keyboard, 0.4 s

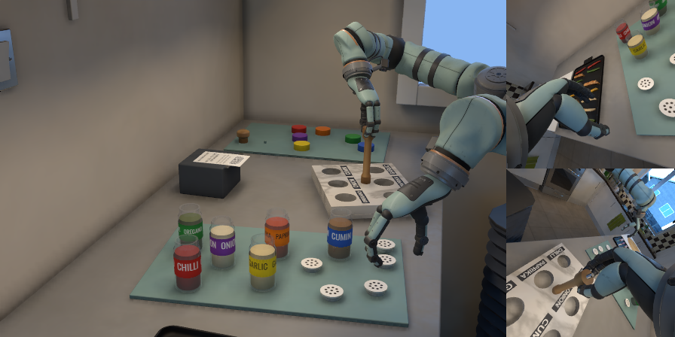R 248 372 1249, 0 100 0, 13 0 -99, 22, tips 11 21 105, 21 57 106, 5 55 105. L 196 393 728, 0 100 0, 93 0 36, 55, tips 12 -5 104, 20 -73 106, 5 -73 105. Base. Camera 530, 0 35 94, 100 1 0

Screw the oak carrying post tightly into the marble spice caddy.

R> d1 f1 e47 x19 thumb 4 30 -13 index -3 -13 -6 middle -1 -13 -6 L> w1 x1
